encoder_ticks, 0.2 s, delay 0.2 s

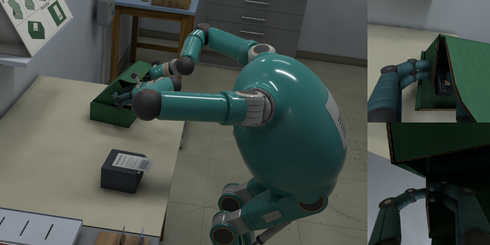R joints 111 63 -79 132 22 -95 15, 593 -128 106, 90 -7 -43, 12 99 8, 0, tips 0 -10 129, 12 5 130, -12 5 130. L joints 117 62 -85 132 -159 85 19, 592 76 112, 90 -11 -42, -5 -99 15, 0, tips 0 10 129, 12 -6 129, -12 -6 131. Torso joints 293. Base. Camera 16 1781 972, 16 -87 -46, -97 -23 11
3310,2763,1154,3552,2294,963,2223,0,0,-10,129,12,5,130,-12,5,130,3384,2749,1081,3545,243,3015,2264,0,0,10,129,12,-6,129,-12,-6,131,293,0,0,2048

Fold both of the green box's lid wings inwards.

3310,2763,1156,3549,2299,964,2223,6,0,-15,129,12,10,131,-12,10,130,3383,2748,1080,3541,247,3008,2261,0,0,-3,121,12,6,123,-12,7,121,293,0,0,2048
